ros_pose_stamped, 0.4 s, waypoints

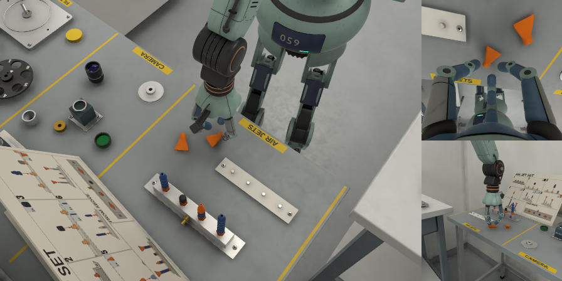R 451 -99 41, 0 0 -100, -63 -78 0, 29, tips 0 -32 147, 18 11 147, -13 7 147. Camera 919 58 842, -46 -17 -87, -35 94 0
pose: {position: {x: 0.4508, y: -0.0985, z: 0.0405}, orientation: {x: -0.943, y: 0.334, z: 0.001, w: 0.001}}
gripper: {position: 0.0291}
thumb: {thumb_x: 0.0000, thumb_y: -0.0318, thumb_z: 0.1469}
index: {index_x: 0.0181, index_y: 0.0105, index_z: 0.1467}
middle: {middle_x: -0.0130, middle_y: 0.0074, middle_z: 0.1470}

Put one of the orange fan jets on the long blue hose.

pose: {position: {x: 0.4516, y: -0.0990, z: 0.0266}, orientation: {x: -0.943, y: 0.332, z: 0.000, w: 0.001}}
gripper: {position: 0.0286}
thumb: {thumb_x: 0.0000, thumb_y: -0.0316, thumb_z: 0.1468}
index: {index_x: 0.0179, index_y: 0.0109, index_z: 0.1467}
middle: {middle_x: -0.0118, middle_y: 0.0069, middle_z: 0.1467}
